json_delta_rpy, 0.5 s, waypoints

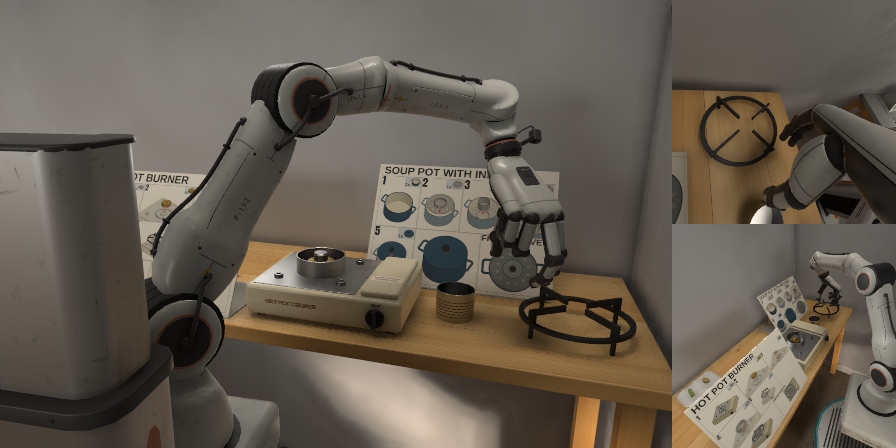R 446 -491 139, 15 13 -98, -76 -62 -20, 92, tips 21 10 177, 34 123 178, 9 123 178, -14 57 94, -30 56 84. Base. Camera -534 -368 451, 94 22 -25, 22 -97 0

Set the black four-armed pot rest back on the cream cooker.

{"arm": {"position": {"x": -36.0, "y": -144.8, "z": -40.7}, "rotation": {"roll": 1.7, "pitch": -2.8, "yaw": -10.7}, "grip": 0.68, "thumb": {"thumb_x": 0.0, "thumb_y": -0.3, "thumb_z": 0.0}, "index": {"index_x": 0.0, "index_y": -0.7, "index_z": 0.0}, "middle": {"middle_x": 0.0, "middle_y": 0.2, "middle_z": 0.0}, "ring": {"ring_x": -0.1, "ring_y": 0.0, "ring_z": 0.1}, "little": {"little_x": 0.9, "little_y": 0.1, "little_z": -0.6}}, "base": {"forward": -0.1, "left": 0.0, "turn_left": 0.0}}
